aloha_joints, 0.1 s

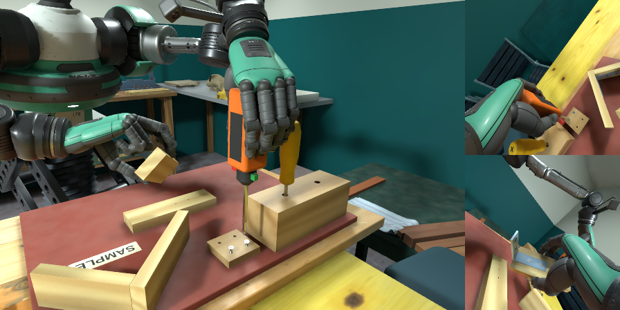R joints 55 75 -66 129 6 -2 52, 479 -81 128, 50 48 -72, 33 66 68, 43, tips 14 18 124, 24 76 126, 6 77 125, -10 43 56, -22 42 51. L joints 97 11 -72 64 71 -69 12, 645 -60 193, -1 2 -100, -76 64 2, 32, tips 29 -26 123, 19 -77 125, 3 -71 125, -13 -68 122, -28 -71 109. Torso joints 194. Base. Camera 862 -392 312, -55 76 -33, 81 59 0
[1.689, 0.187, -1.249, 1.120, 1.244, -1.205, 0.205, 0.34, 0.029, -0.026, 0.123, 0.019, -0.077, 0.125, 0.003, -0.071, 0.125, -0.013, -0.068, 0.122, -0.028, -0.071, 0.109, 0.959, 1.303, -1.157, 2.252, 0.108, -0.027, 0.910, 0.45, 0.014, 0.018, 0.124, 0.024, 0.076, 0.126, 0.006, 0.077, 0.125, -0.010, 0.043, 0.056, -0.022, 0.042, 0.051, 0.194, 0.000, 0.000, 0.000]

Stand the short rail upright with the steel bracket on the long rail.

[1.690, 0.188, -1.248, 1.123, 1.244, -1.207, 0.206, 0.18, 0.027, -0.067, 0.104, 0.021, -0.053, 0.119, 0.004, -0.058, 0.120, -0.013, -0.067, 0.122, -0.028, -0.071, 0.109, 0.854, 1.239, -1.041, 2.201, 0.024, 0.074, 0.831, 0.30, 0.019, 0.063, 0.106, 0.022, 0.052, 0.119, 0.005, 0.054, 0.117, -0.010, 0.043, 0.056, -0.021, 0.041, 0.051, 0.194, 0.000, 0.000, 0.000]
